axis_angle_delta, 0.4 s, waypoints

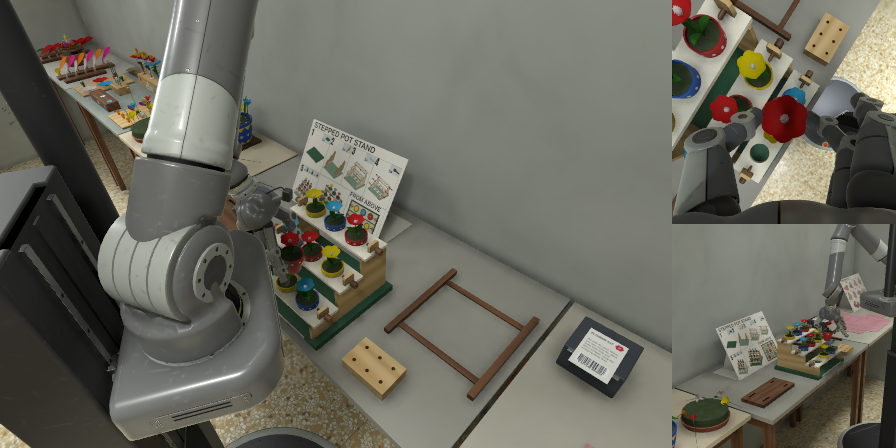R 211 326 217, 39 -23 -89, -54 -84 -1, 54, tips 0 -40 176, 30 95 176, 0 37 178, -30 103 174. Base. Camera 185 -384 856, 15 76 -63, 97 -25 -6

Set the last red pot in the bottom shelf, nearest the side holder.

position: -4.6 7.9 -1.0; rotation: -0.11 -0.13 0.99 12.0; gripper: 3.9; thumb: 0.0 0.8 -0.2; index: 0.0 0.0 0.0; middle: 0.0 -1.1 -0.2; ring: 0.0 0.5 -0.3
base: 0.0 0.0 0.1
